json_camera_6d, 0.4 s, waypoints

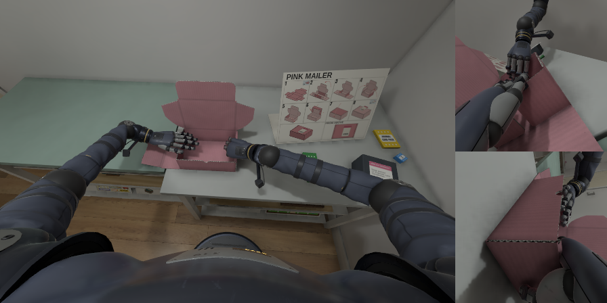R 33 -7 746, 1 -15 99, -100 -8 0, 7, tips 16 34 123, 21 55 123, 4 58 123, -13 57 121, -28 62 109. L -210 10 759, 47 55 69, -88 22 42, 27, tips 50 -105 74, 26 -141 100, 4 -153 102, -17 -145 97, -39 -122 85. Base. Head 4 58. Camera 1458, 0 -53 -85
{"right": {"position": [0.033, -0.007, 0.746], "rotation": [-0.084, 0.985, 0.150, -0.996, -0.085, 0.000], "gripper": 0.007, "thumb": [0.016, 0.034, 0.123], "index": [0.021, 0.055, 0.123], "middle": [0.004, 0.058, 0.123], "ring": [-0.013, 0.057, 0.121], "little": [-0.028, 0.062, 0.109]}, "left": {"position": [-0.210, 0.010, 0.759], "rotation": [-0.073, 0.806, -0.587, -0.882, 0.223, 0.416], "gripper": 0.027, "thumb": [0.050, -0.105, 0.074], "index": [0.026, -0.141, 0.100], "middle": [0.004, -0.153, 0.102], "ring": [-0.017, -0.145, 0.097], "little": [-0.039, -0.122, 0.085]}, "base": [0.000, 0.000, 0.000], "head": [0.063, 1.011]}

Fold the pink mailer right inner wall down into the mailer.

{"right": {"position": [0.026, -0.011, 0.743], "rotation": [-0.082, 0.982, 0.169, -0.997, -0.080, -0.020], "gripper": 0.030, "thumb": [0.015, 0.023, 0.125], "index": [0.021, 0.070, 0.126], "middle": [0.004, 0.067, 0.125], "ring": [-0.013, 0.068, 0.122], "little": [-0.028, 0.069, 0.109]}, "left": {"position": [-0.214, 0.026, 0.768], "rotation": [-0.058, 0.780, -0.624, -0.894, 0.237, 0.380], "gripper": 0.030, "thumb": [0.049, -0.102, 0.080], "index": [0.027, -0.143, 0.097], "middle": [0.004, -0.152, 0.102], "ring": [-0.017, -0.145, 0.097], "little": [-0.041, -0.120, 0.088]}, "base": [0.000, 0.000, 0.001], "head": [0.060, 1.009]}
